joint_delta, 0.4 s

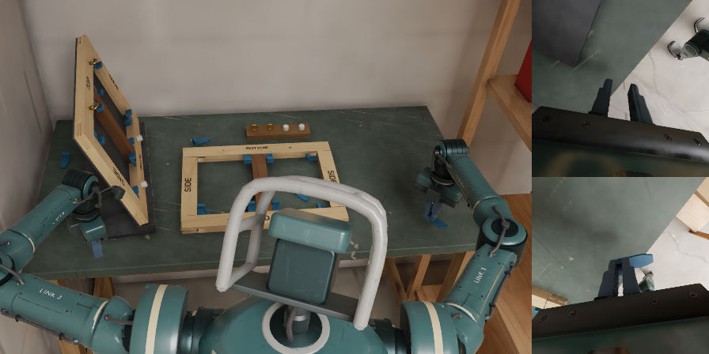R joints 92 37 -99 49 -84 86 47, 607 -363 72, 0 0 -100, -58 -81 0, 8. L joints 101 78 -107 95 -88 83 -40, 426 461 62, 0 0 -100, -83 -55 0, 26. Torso joints 378. Base. Camera -478 47 1149, 74 1 -67, 5 -100 4

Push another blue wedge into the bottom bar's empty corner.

R496500499499500496500492 L495507504400507505359500 T504 B500500500
